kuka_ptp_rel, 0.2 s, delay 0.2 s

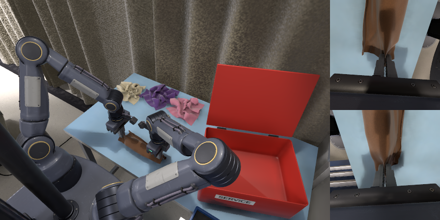R joints 37 38 63 125 -60 65 -26, 352 -157 68, 0 0 -100, 100 1 0, 4. L joints -12 32 22 119 -40 49 -26, 349 57 68, 1 0 -100, -100 -1 -1, 3. Torso joints 515. Base. Camera -55 -451 868, 58 38 -72, 55 -84 0

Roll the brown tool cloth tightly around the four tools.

R: PTP_REL {A1 0.54, A2 -2.78, A3 1.87, A4 0.27, A5 0.36, A6 -0.73, A7 0.05}
R: GRIP(1.9)
L: PTP_REL {A1 -1.23, A2 -2.13, A3 0.09, A4 -0.16, A5 -0.71, A6 0.91, A7 0.81}
L: GRIP(1.0)
